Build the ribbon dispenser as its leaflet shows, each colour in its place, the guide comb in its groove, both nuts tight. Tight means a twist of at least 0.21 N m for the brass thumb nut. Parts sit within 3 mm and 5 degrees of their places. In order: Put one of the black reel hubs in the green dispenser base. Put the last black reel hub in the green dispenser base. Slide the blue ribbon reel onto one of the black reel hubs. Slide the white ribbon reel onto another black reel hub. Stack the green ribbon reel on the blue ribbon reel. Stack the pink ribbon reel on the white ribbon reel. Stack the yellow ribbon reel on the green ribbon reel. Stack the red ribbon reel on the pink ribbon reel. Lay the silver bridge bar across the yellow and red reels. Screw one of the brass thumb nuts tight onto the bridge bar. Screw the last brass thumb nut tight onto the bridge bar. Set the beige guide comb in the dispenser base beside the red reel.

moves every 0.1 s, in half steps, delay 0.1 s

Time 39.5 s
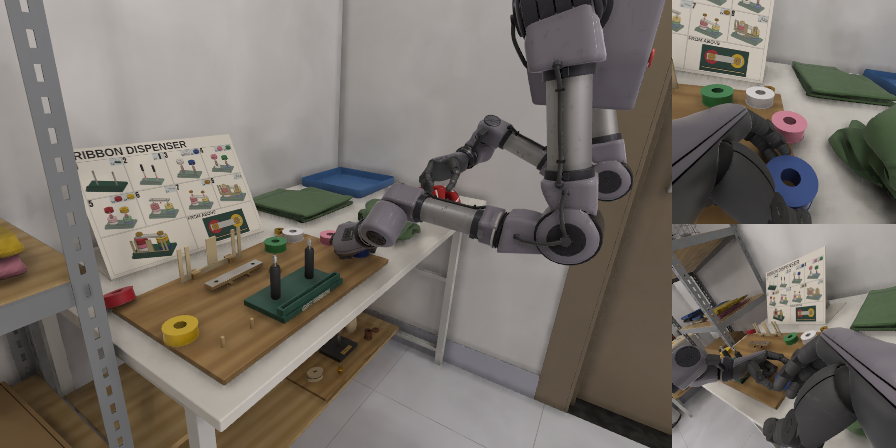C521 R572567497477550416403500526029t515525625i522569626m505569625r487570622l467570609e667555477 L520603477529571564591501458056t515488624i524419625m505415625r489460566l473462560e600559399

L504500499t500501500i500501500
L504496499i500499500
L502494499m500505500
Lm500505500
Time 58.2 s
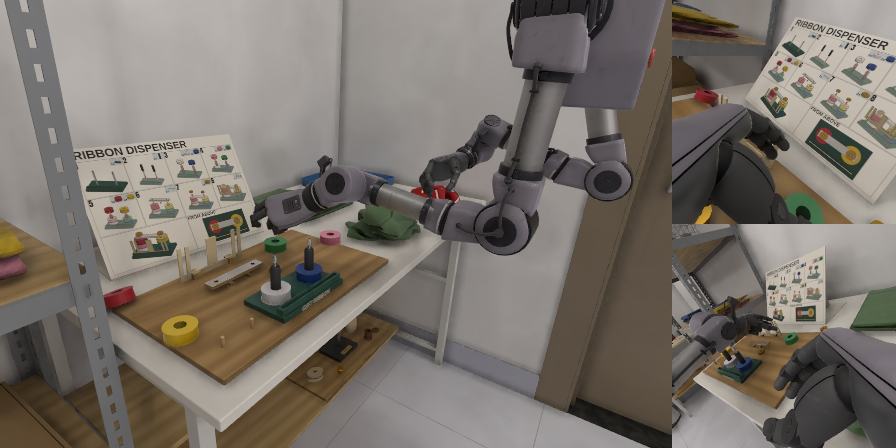C521 R573567497477550416403500526029t515525625i522569626m505569625r487570622l467570609e667555477 L470586472474566571594500534074t515498624i525409625m505408626r489460566l473462559e580561412

L501522497
hold
L500502500500500500500
L500502500
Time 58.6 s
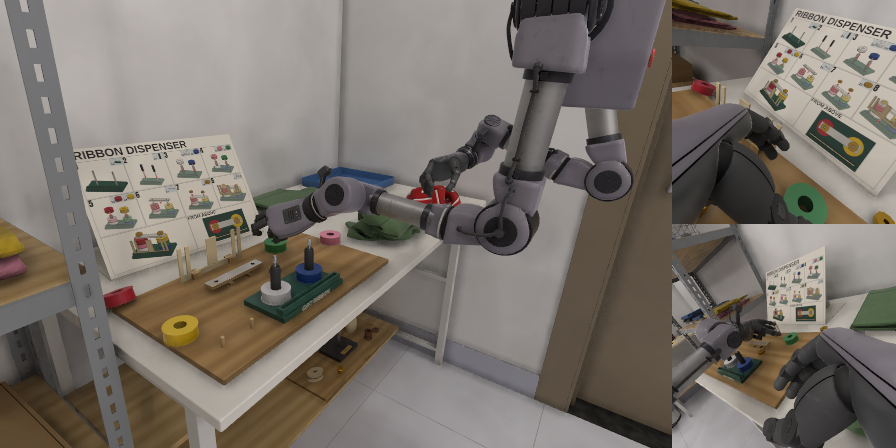C521 R573567497477550416403500526029t515525625i522569626m505569625r487570622l467570609e667555477 L470589472474565571594500534074t515498624i525409625m505408626r489460566l473462559e580561412

hold
L497508503
L494520513
L492532523
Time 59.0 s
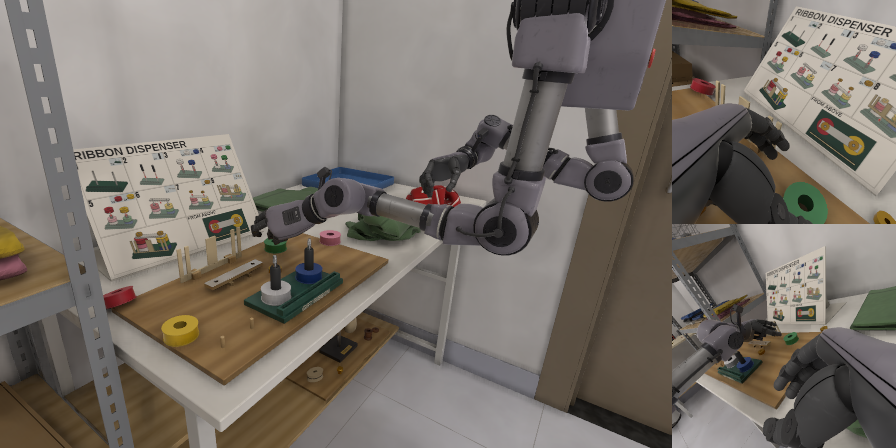C521 R573567497477550416403500526029t515525625i522569626m505569625r487570622l467570609e667555477 L470591473474566571594500534074t515498624i525409625m505408626r489460566l473462559e579561413

L492540529
L492540529
L492534523
L492528518t500497500i500503500m500503500
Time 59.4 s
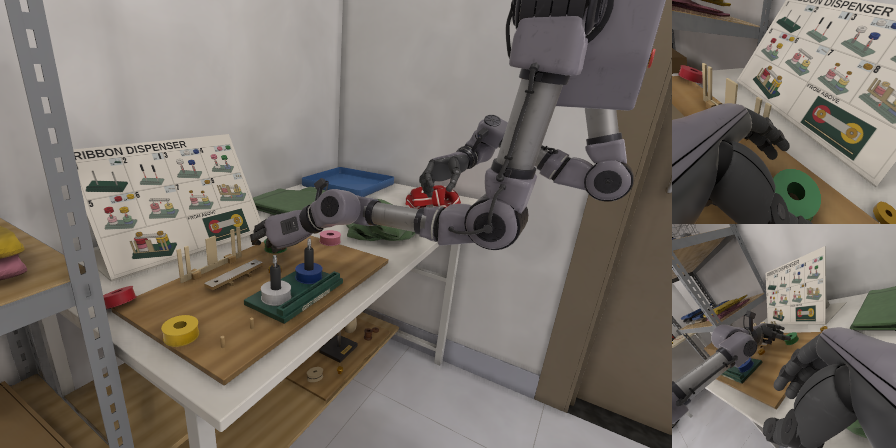C521 R573567497477550416403500526029t515525625i522569626m505569625r487570622l467570609e667555477 L468599478474566571594500534074t515498624i525409625m505408626r489460566l473462559e576561418

L493524516t500495500i500505500m500505500
L496518512
Lt500495500i500505500m500505500
Lt500496500i500505500m500505500
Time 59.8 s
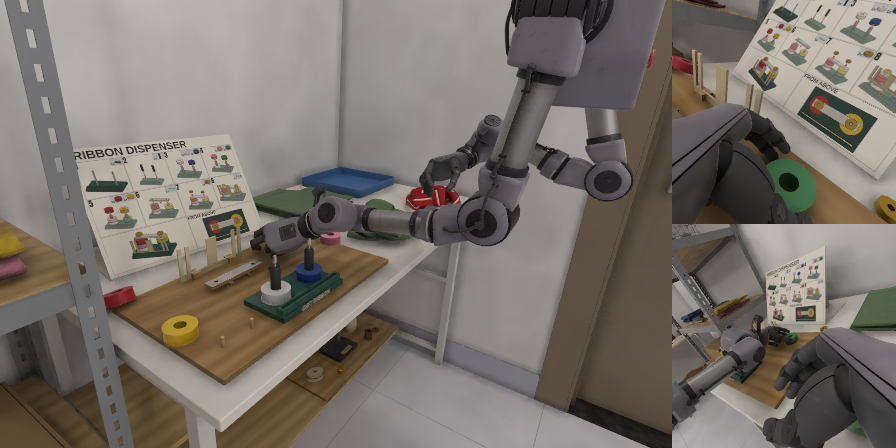C521 R573567497477550416403500526029t515525625i522569626m505569625r487570622l467570609e667555477 L467603481474566571594500534064t515493624i524414625m505414626r489460566l473462559e575560420

L500500500t500496500i500505500m500505500
Lt500496500i500505500m500505500
Lt500496500i500505500m500505500
Lt500501500i500505500m500502500
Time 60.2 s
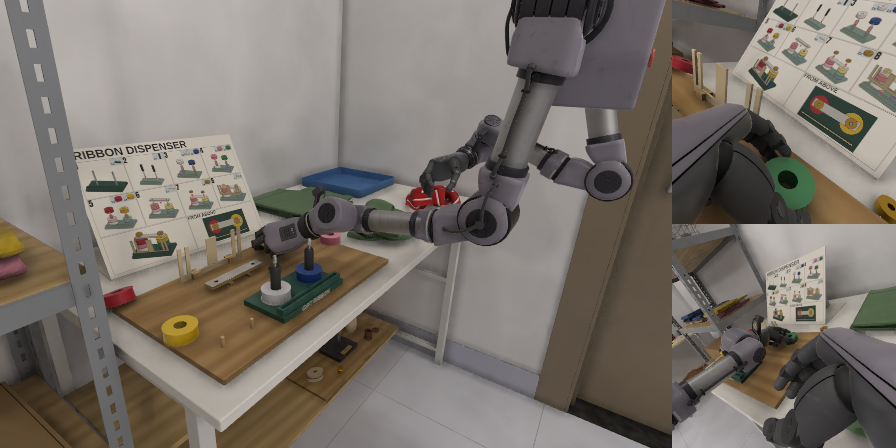C521 R573567497477550416403500526029t515525625i522569626m505569625r487570622l467570609e667555477 L467603481474566571594500534055t515490624i523421625m505419626r489460566l473462559e575560420

Li500501500m500500499
Lt501495500i500501500m500502499r500500499
Lt501488499i500503500m500505499r500500497l500500498
Lt501484499i500505499m500507499
L500492500t501486499i500506499r500500497l500500497
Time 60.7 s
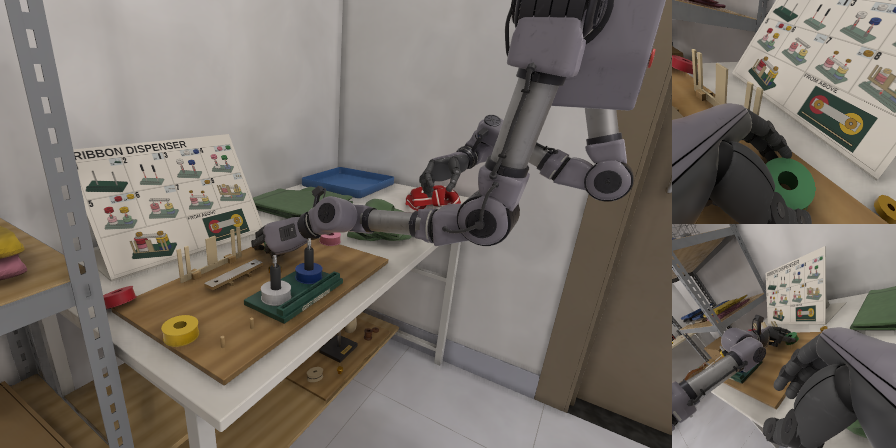C521 R573567497477550416403500526029t515525625i522569626m505569625r487570622l467570609e667555477 L467603481474566571594500534053t515489624i523421626m505420625r489460564l473462558e575560420

L500470500t500486499i499507499m500508499r500500497
L504446494l500500498
L513422478r500500497l500500498
L524418456500498500500r500499497l500500498
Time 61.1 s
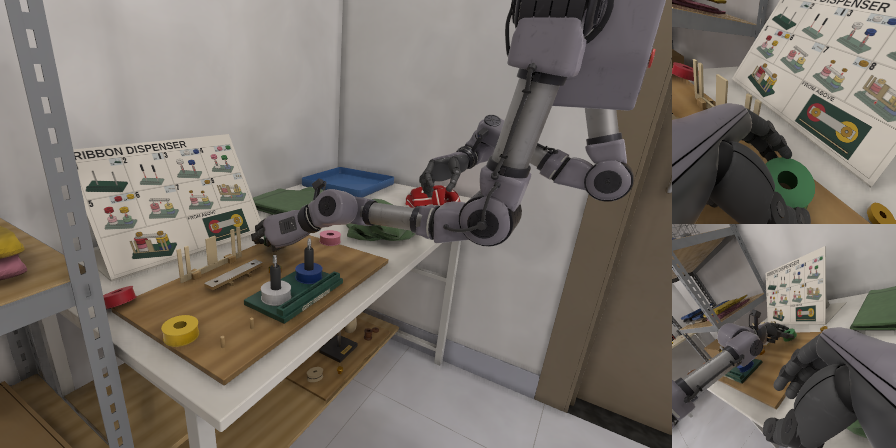C521 R573567497477550416403500526029t515525625i522569626m505569625r487570622l467570609e667555478 L468592479474565571594500535052t514488624i523422625m505420625r489460560l473462555e578561418

L536428432500496500500
L546446418500496500500r500499498l500499498
L549454410500496500500
L548458408500496500500t502486498r500499498l500499498
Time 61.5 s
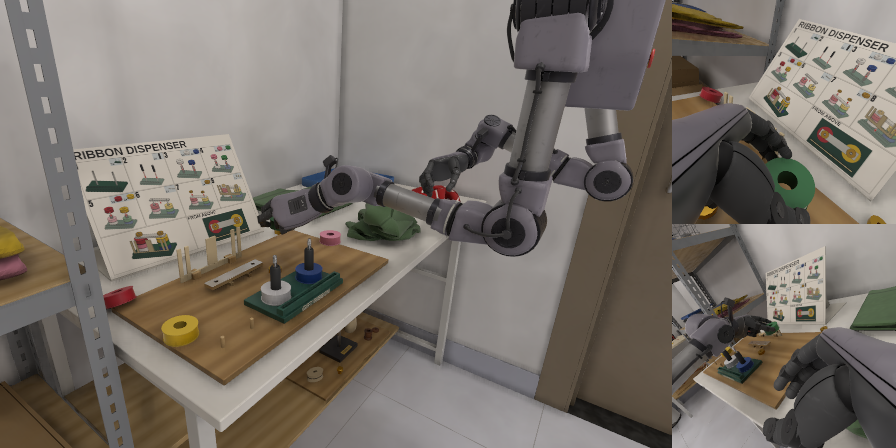C521 R573567497478550416403500526029t515525625i522569626m505569625r487570622l467570609e667555478 L476580465472565570593500537052t514488624i523422625m505420625r488459558l473461553e587561404

L548458408500496500500
L549460410500494500500
L549468410500494500500t501486499r500499499l500499499
L543484421500496500500
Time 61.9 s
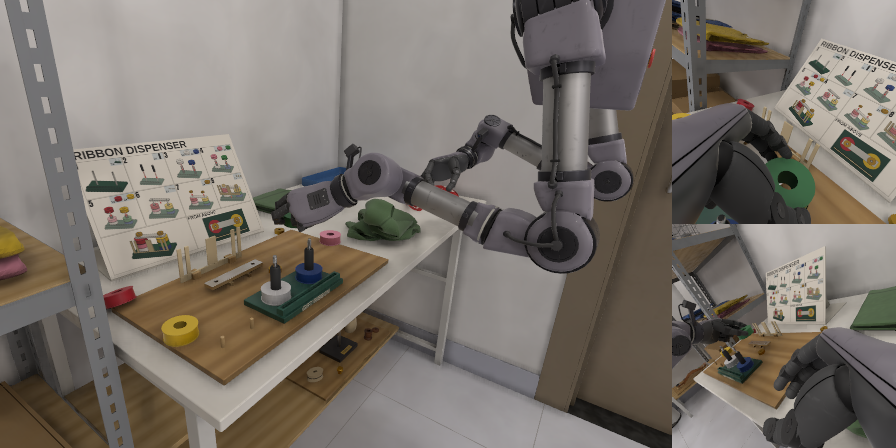C521 R573567497478550416403500526029t515525625i522569626m505569625r487570622l467570609e667555478 L486571446469566569591500541052t515488624i523422625m505420625r488458556l472461552e594555379

L524512452
L511530483
L503524501
hold
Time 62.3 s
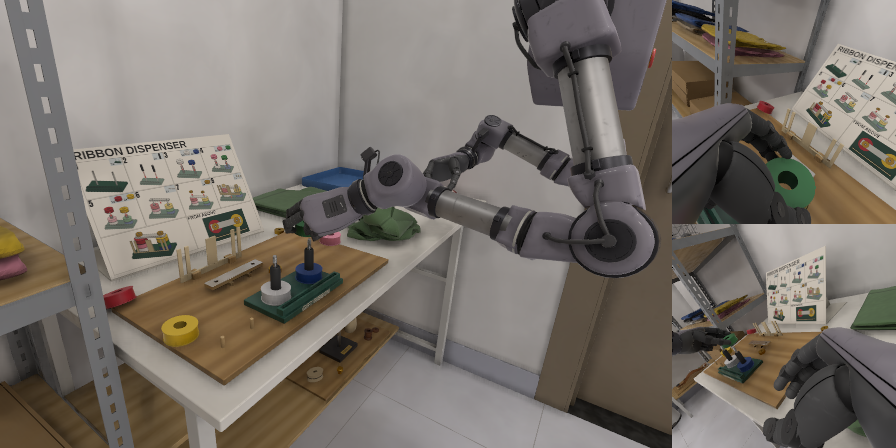C521 R573567497477550416403500526029t515525625i522569626m505569625r487570622l467570609e667555477 L491574437468566569591500542052t515488624i523422625m505421625r488457555l472460551e597550370

L499502498
L499500498
L500506500
L503520501498500501500
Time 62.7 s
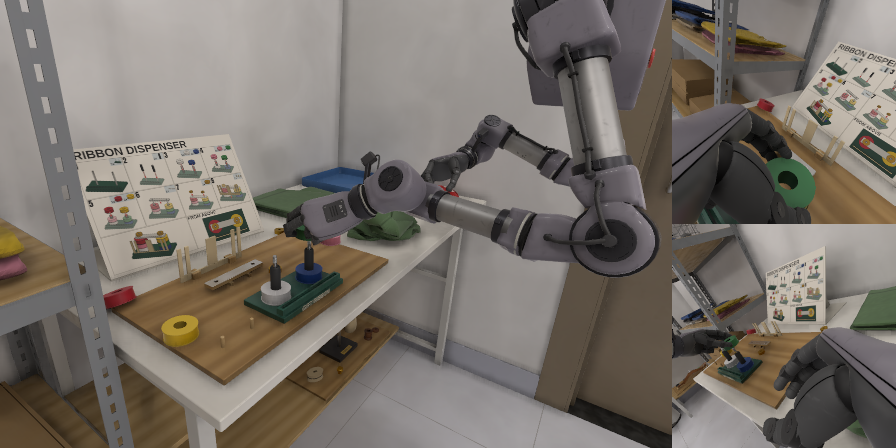C521 R573567497477550416403500526029t515525625i522569626m505569625r487570622l467570609e667555477 L491574437468566569591500542052t515488624i523422625m505421625r488457555l472460551e597550370

L503534501496500501500
L503536501
L502534499
L499536498
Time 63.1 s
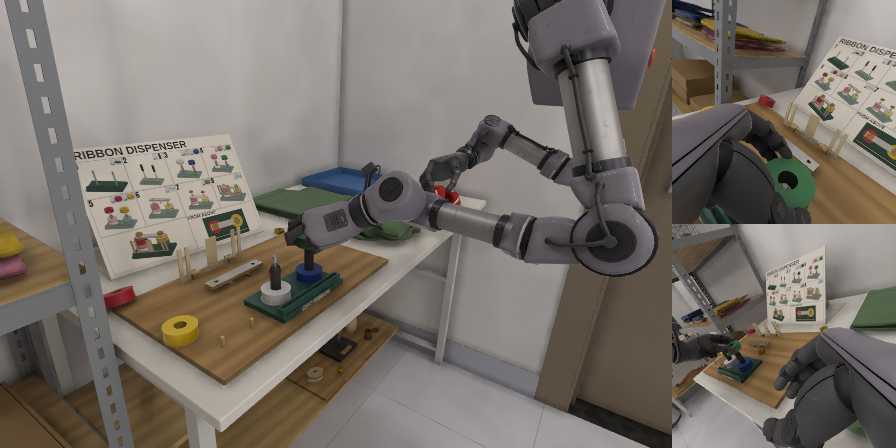C521 R573567497477550416403500526029t515525625i522569626m505569625r487570622l467570609e667555477 L491581437468566568591501542052t515488624i523422625m505421625r488457555l472460551e599551373

L500538500
L500540500t500486498
L500540500
L500534500
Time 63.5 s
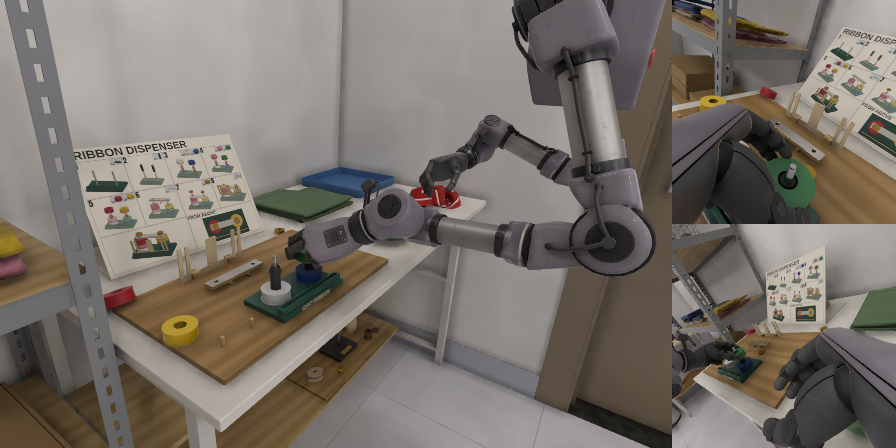C521 R573567497477550416403500526029t515525625i522569626m505569625r487570622l467570609e667555477 L491589437468566568591501542052t515488624i523422625m505420625r488457555l472460551e600552375

L500524500t500491500i500504500m500505499
L500512500500496500500t500498500i500501500m500501500
L502504499t501500500i500499500m500499500
Lt501500500
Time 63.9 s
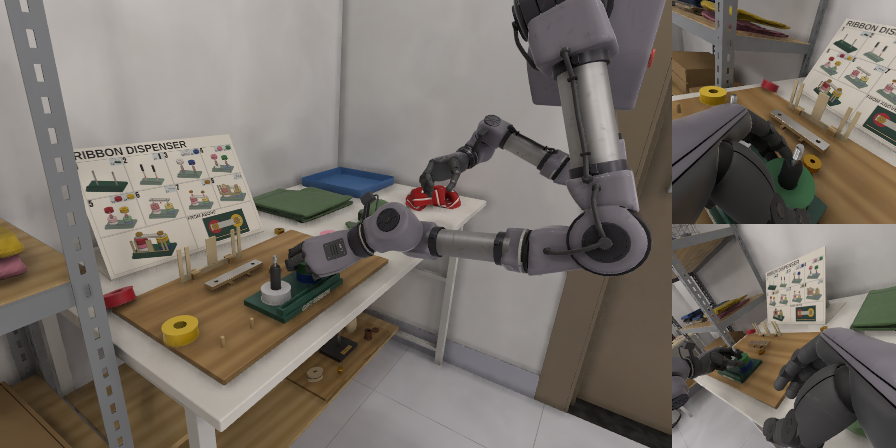C521 R573567497477550416403500526029t515525625i522569626m505569625r487570622l467570609e667555477 L491594437467566567590501543054t514489624i523421625m505420626r488457555l472460551e600553376

L500500500499498498500t500501500i500499500m500499500
Li500499500m500499500
L500500500500500500500t500504500i500496500m500496500
Lt500505500i501493500m500494500r500501504l500501503
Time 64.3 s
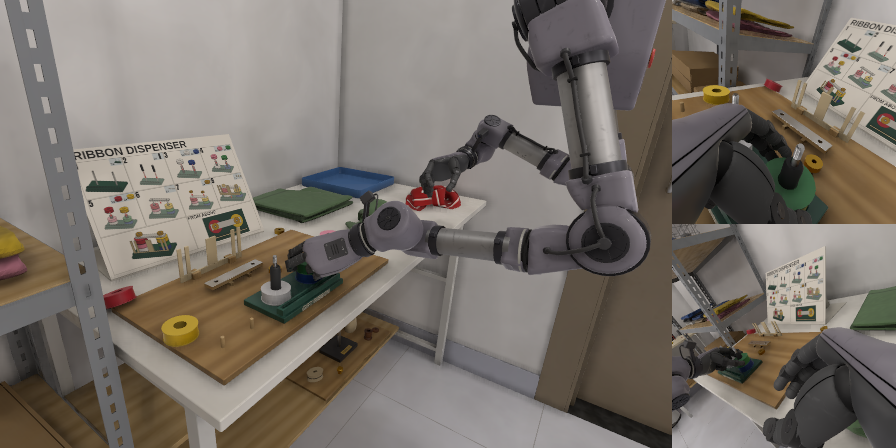C521 R573567497477550416403500526029t515525625i522569626m505569625r487570622l467570609e667555477 L491594437467567567590501544057t515491624i524420625m505418626r488457555l472460551e600553377

Lt500504500r500501505l501502505
L501496502t500501500r500501506l501502506
L501476502r500501505l500501505
L501452502500502500500r500501505
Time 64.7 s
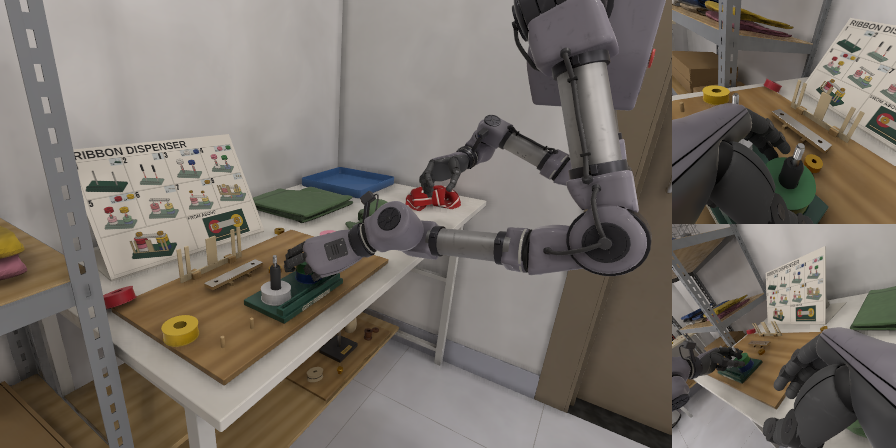C521 R573567497477550416403500526029t515525625i522569626m505569625r487570622l467570609e667555477 L492592437467567567590501544066t515494624i524413625m505413626r489459562l473462557e601553377

L500432517500510500500r500501504l500500502
L502422538500520500500t500501500i500498500m500499500
L501434559500530500500t500504500i500496500m500496500
L503458568500536500500
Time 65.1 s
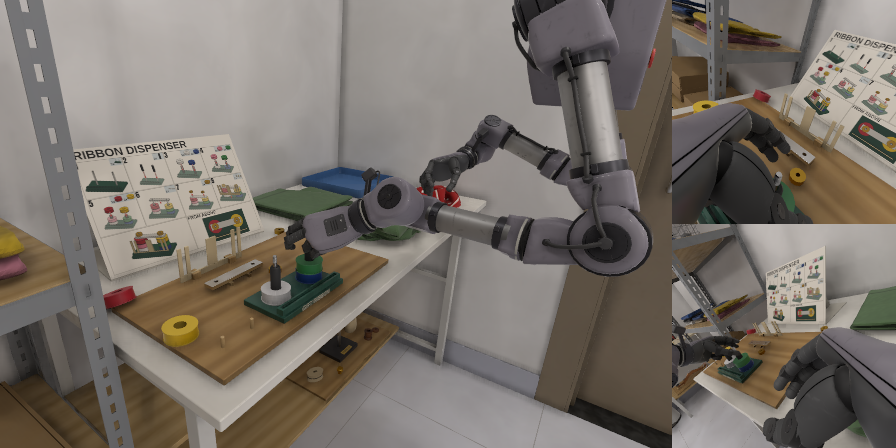C521 R573567497477550416403500526029t515525625i522569626m505569625r487570622l467570609e667555477 L492578443473567570594501535068t515495624i524412625m505412626r489460566l473462559e598554377

L505470573502540499500
L505476573502540499500t500501500i500499500
L505476573500540500500
L505478573500540500500
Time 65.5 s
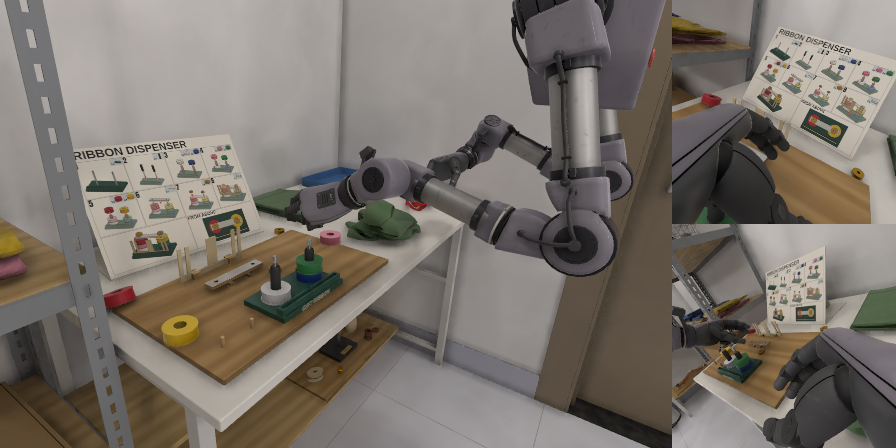C521 R573567497477550416403500526029t515525625i522569626m505569625r487570622l467570609e667555477 L494572458494566575600501507074t515498624i525409625m505409626r489460566l473462559e590557385

L504484571501540497500
L502494572501538497500
L503510574499538498500
L503530574500538500500
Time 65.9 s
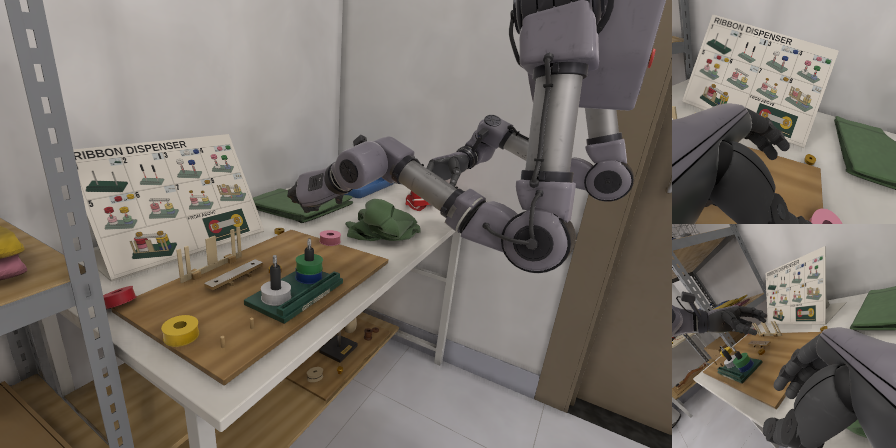C521 R573567496477550416403500526029t515525625i522569626m505569625r487570622l467570609e667555477 L496570474516566573598500478074t515498624i525409625m505409626r489460566l473462559e580560395

L503558559500532500500
L501580542500522500500
L502580523499512498500
L501564508
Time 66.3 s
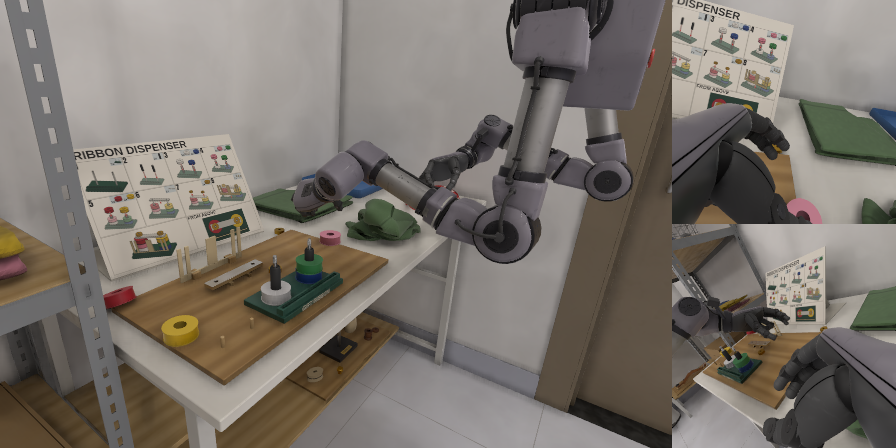C521 R573567497477550416403500526029t515525625i522569626m505569625r487570622l467570609e667555477 L497582486531566568591500458074t515498624i525409625m505409626r489460566l473462559e575561403

L497536499500500500500
hold
L499504498
hold
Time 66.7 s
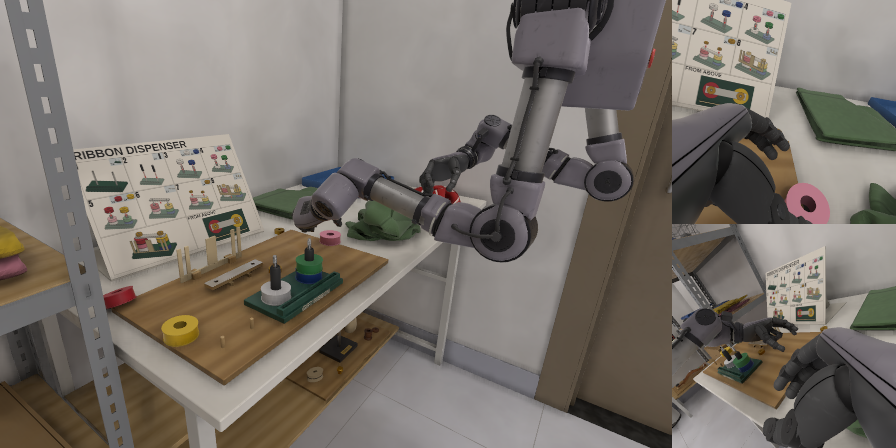C521 R573567497477550416403500526029t515525625i522569626m505569625r487570622l467570609e667555477 L497589486532566568590500457074t515498624i525409625m505409626r489460566l473462559e575561403

L503502501
L505512509
L509524518
L512536525
